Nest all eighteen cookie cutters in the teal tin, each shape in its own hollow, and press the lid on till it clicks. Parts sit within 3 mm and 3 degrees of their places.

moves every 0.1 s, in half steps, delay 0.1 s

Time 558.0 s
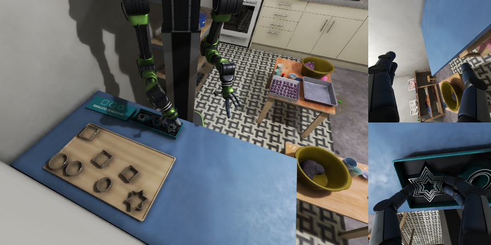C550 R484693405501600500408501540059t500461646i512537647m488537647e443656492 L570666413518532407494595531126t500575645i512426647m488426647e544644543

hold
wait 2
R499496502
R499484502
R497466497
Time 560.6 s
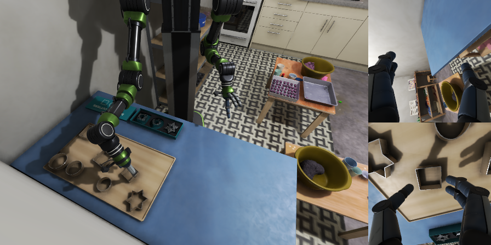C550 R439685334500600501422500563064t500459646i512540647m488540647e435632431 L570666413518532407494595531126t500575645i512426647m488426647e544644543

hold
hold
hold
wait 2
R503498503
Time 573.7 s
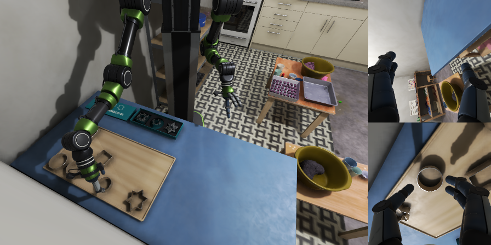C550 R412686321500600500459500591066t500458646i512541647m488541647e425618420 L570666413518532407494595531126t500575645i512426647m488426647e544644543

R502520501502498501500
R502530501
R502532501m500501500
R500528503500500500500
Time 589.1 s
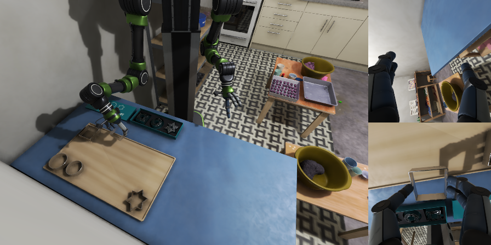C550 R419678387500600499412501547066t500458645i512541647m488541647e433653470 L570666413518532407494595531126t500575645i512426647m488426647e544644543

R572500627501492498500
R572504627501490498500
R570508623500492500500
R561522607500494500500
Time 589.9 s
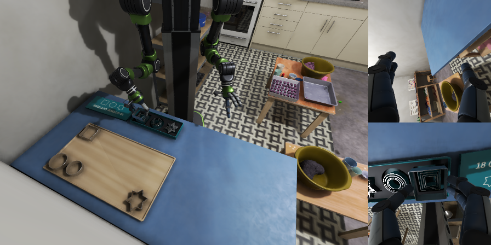C550 R439682423500600500408500540066t500458645i512541647m488541647e447655507 L570666413518532407494595531126t500575645i512426647m488426647e544644543

hold
hold
hold
hold
hold
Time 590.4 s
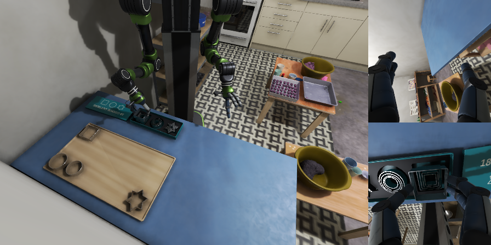C550 R439684424501600500408501540066t500458645i512541647m488541647e448655509 L570666413518532407494595531126t500575645i512426647m488426647e544644543

hold
R500500500
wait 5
R502506501505498512500
R503512500510498522500
R506520500510498522500
R503526500
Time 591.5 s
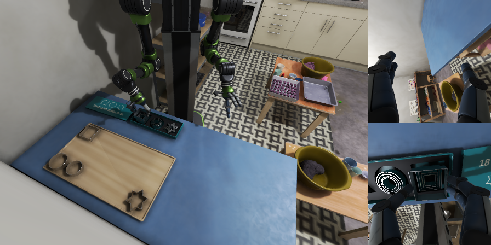C550 R439685424496600502408495539066t500458645i512541647m488541647e447655509 L570666413518532407494595531126t500575645i512426647m488426647e544644543

R502530501
R500528503
R502520501
R502514501
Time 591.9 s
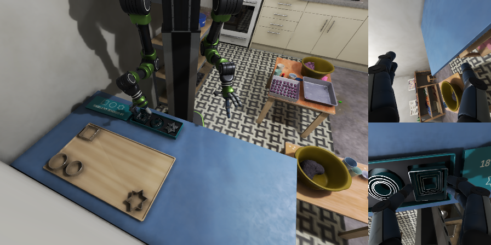C550 R439690424490599505409489539066t500458645i512541647m488541647e446655509 L570666413518532407494595531126t500575645i512426647m488426647e544644543

hold
hold
hold
hold
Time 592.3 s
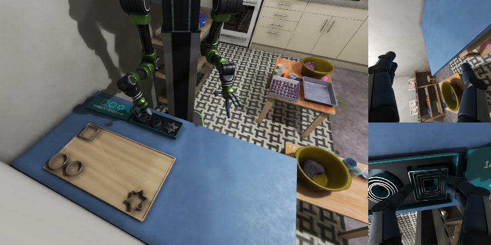C550 R440692424490599505409489539066t500458645i512542647m488542647e446655510 L570666413518532407494595531126t500575645i512426647m488426647e544644543

Rt500503500i500497500m500497500
Rt500499500i500499500m500499500
Rt500498500i500502500m500502500
Rt500498500i500503500m500503500
hold
Rt500499500
Rt500499500
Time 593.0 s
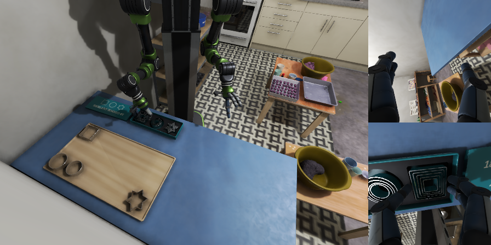C550 R440692424490599505409489539071t500456645i512544647m488544647e446655510 L570666413518532407494595531126t500575645i512426647m488426647e544644543

R499498502t500499500
R499494502
R499486502
R500476500
R500468500
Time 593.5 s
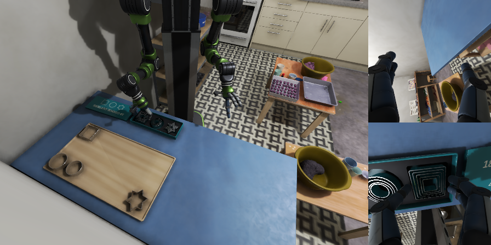C550 R439691424490599505409489539072t500455645i512544647m488544647e446655510 L570666413518532407494595531126t500575645i512426647m488426647e544644543

R502470501
R500478500
R500486500
R500494500502500501500
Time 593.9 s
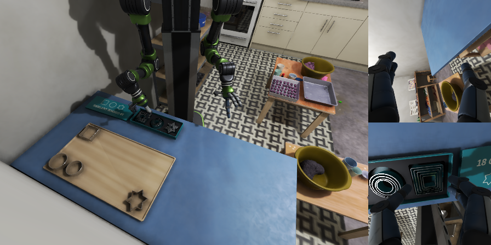C550 R439686424490599504409489539072t500455645i512544647m488544647e446655509 L570666413518532407494595531126t500575645i512426647m488426647e544644543

hold
hold
hold
R497486497t500494500i500505500m500505500
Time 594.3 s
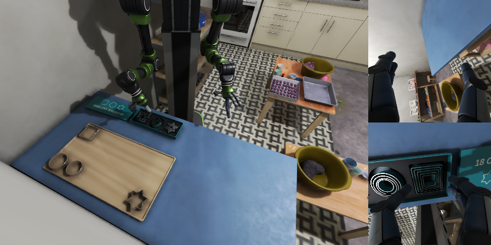C550 R439686424489599505409488539072t500455645i512544647m488544647e446655508 L570666413518532407494595531126t500575645i512426647m488426647e544644543

R488474489498502499500
R468464464498508499500
R446466440497516497500
R426474414498522496500
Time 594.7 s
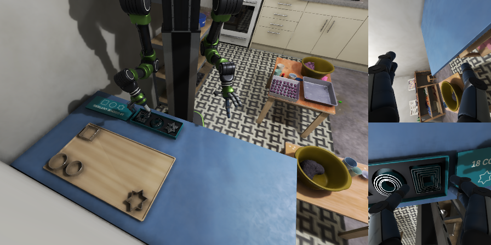C550 R438683422490599505409489540081t500450645i512548647m488548647e445655505 L570666413518532407494595531126t500575645i512426647m488426647e544644543

R414486404498524496500
R408492398498524496500
R407496397497524497500
R408496395497526497500
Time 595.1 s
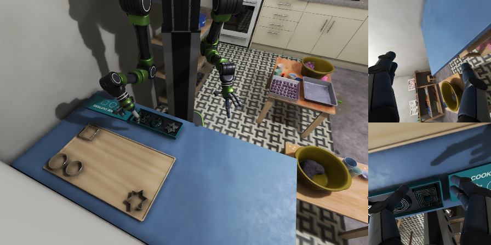C550 R426680407493600505415491551082t500449645i512549647m488549647e441656488 L570666413518532407494595531126t500575645i512426647m488426647e544644543

R408498395496526499500
R408498395496526499500
R408498398496524499500
R408498398496524499500
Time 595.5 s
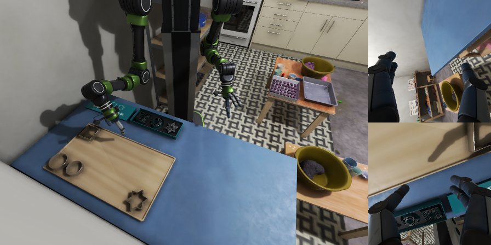C550 R411680389496600505423493563082t500449645i512549647m488549647e433653471 L570666413518532407494595531126t500575645i512426647m488426647e544644543

R410496397494524498500
R408496395494526498500
R408496395494526498500
R410498397496526499500
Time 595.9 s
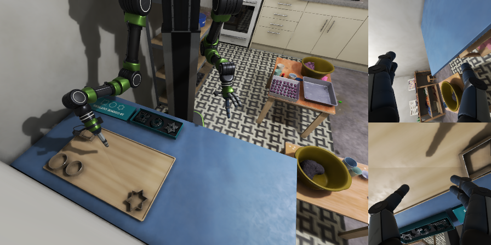C550 R396680372498600504432496574082t500449645i512549647m488549647e423646456 L570666413518532407494595531126t500575645i512426647m488426647e544644543

R410498397494526500500
R410502397494526500500
R413506399493524499500
R425520416494518500500
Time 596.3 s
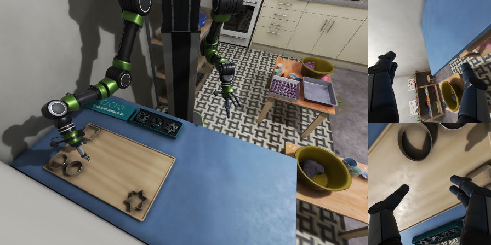C550 R381680354500600502444498583082t500449645i512549647m488549647e414635442 L569666413518532407494595531126t500575645i512426647m488426647e544644543

R442530433494512500500
R466532460
R485524481
R497514495
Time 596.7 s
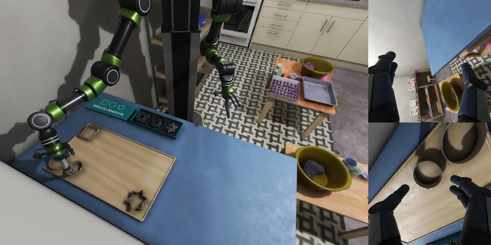C550 R370685341501600500451500587082t500449645i512549647m488549647e405620430 L569666413518532407494595531126t500575645i512426647m488426647e544644543

hold
hold
hold
hold
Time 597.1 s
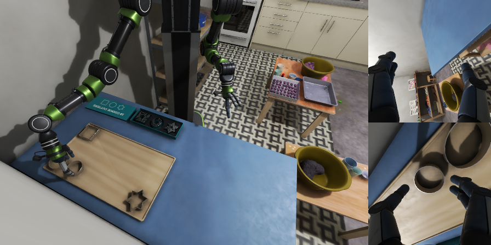C550 R370686340501600500451501587082t500449645i512549647m488549647e405620430 L569666413518532407494595531126t500575645i512426647m488426647e544644543

hold
hold
R503496503
R505496504
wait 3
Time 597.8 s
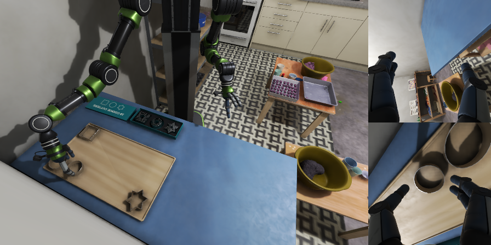C550 R370686340501600499451501587082t500449645i512549647m488549647e405620430 L569666413518532407494595531126t500575645i512426647m488426647e544644543

R503508500502500501500
R504518498
R504530498
R503536500
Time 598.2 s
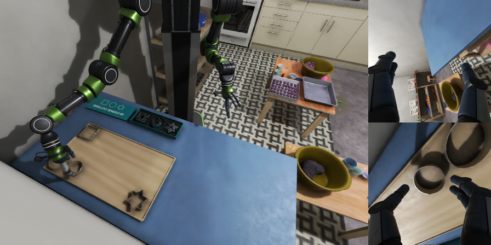C550 R370688340500600500451500587082t500449645i512549647m488549647e405620429 L569666413518532407494595531126t500575645i512426647m488426647e544644543

R502530501
R502518501
R502506501
hold
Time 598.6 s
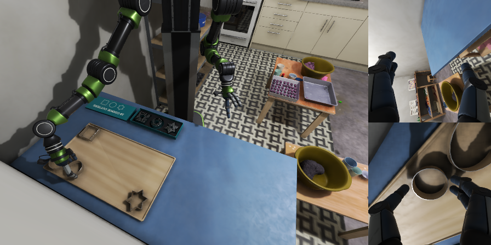C550 R370693340500600500451500587082t500449645i512549647m488549647e404617428 L569666413518532407494595531126t500575645i512426647m488426647e544644543

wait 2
Rt500505500i500495500m500495500
hold
Rt500505500
Rt500505500i500495500m500495500
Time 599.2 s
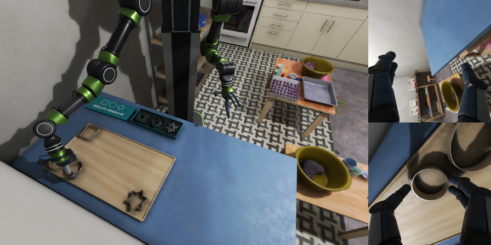C550 R370693340500600500451500587074t500454645i512545647m488545647e404617428 L569666413518532407494595531126t500575645i512426647m488426647e544644543

Rt500505500i500495500m500495500
Rt500505500i500495500m500495500
Rt500502500i500499500m500499500
Rt500505500i500497500m500497500
Rt500508500i500495500m500495500
hold
Ri500494499m500494499
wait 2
R502482501i500494500
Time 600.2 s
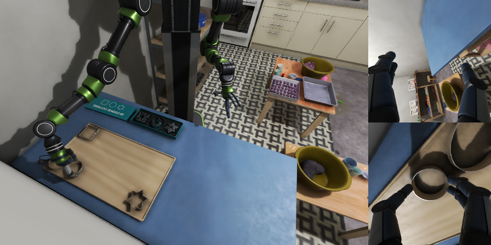C550 R370693340500600500451500587068t500457646i512542646m488542647e404617428 L569666413518532407494595531126t500575645i512426647m488426647e544644543

R505462504
R516434512
R533416526
R563426550
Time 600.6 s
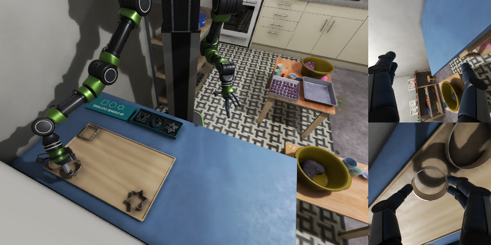C550 R371687340500600500451500587068t500457646i512542647m488542646e407623431 L569666413518532407494595531126t500575645i512426647m488426647e544644543

R588446569
R606472585501498498500
R615486590
R617496592
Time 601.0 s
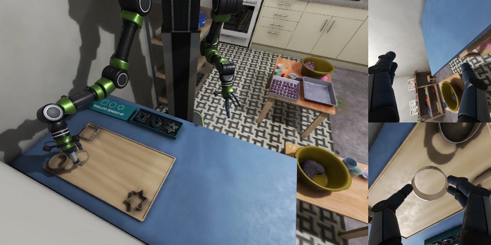C550 R382678349500600499451500587068t500457646i512542647m488542646e414634440 L570666413518532407494595531126t500575645i512426647m488426647e544644543

R618498590
R619500591501498498500
R619500591
R617500592
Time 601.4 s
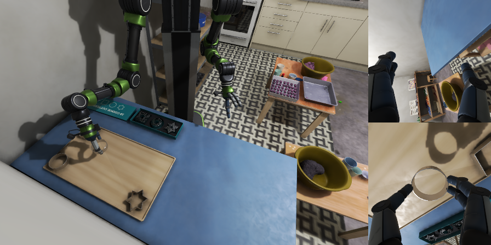C550 R401678364500600499450500587068t500457646i512542647m488542646e426646455 L570666413518532407494595531126t500575645i512426647m488426647e544644543

R617500592501498498500
R617500592
R617500592
R618500590500498500500
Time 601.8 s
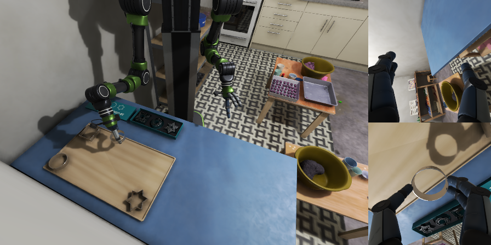C550 R420678379500600500449500586068t500457646i512542647m488542646e436653471 L570666413518532407494595531126t500575645i512426647m488426647e544644543

R615498590
R615498590
R615500590501498498500
R615502590
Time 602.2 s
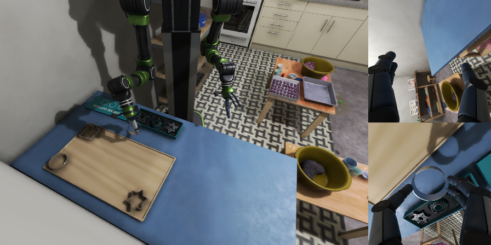C550 R438678394500600499449500586068t500457646i512542647m488542646e442656488 L570666413518532407494595531126t500575645i512426647m488426647e544644543

R612508588
R597520577
R578532563
R549534541
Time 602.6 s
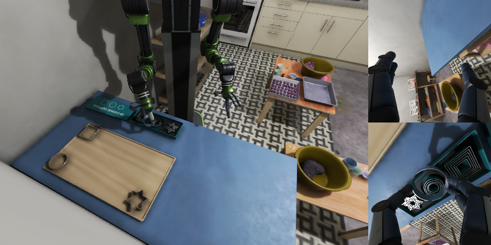C550 R456679409500600500448500586068t500457646i512542647m488542646e442656503 L570666413518532407494595531126t500575645i512426647m488426647e544644543

R526528522
R511518509
hold
hold
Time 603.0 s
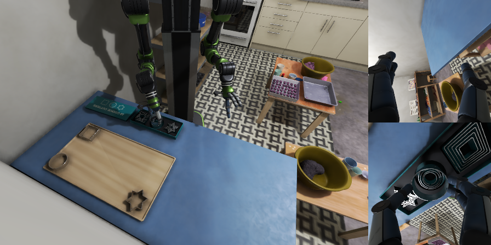C550 R462684414500600500448500586068t500457646i512542647m488542646e440655510 L570666413518532407494595531126t500575645i512426647m488426647e544644543

hold
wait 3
R497500500
hold
hold
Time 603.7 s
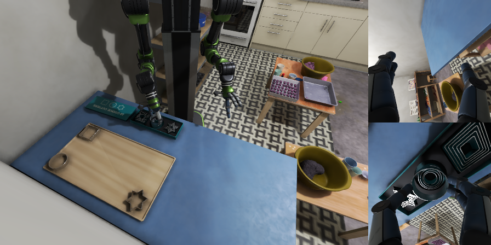C550 R463684414500600500448500586068t500457646i512542647m488542646e440655510 L570666413518532407494595531126t500575645i512426647m488426647e544644543

R500500500
R500500500
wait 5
R497508503
R496518505
R496526505499500502500
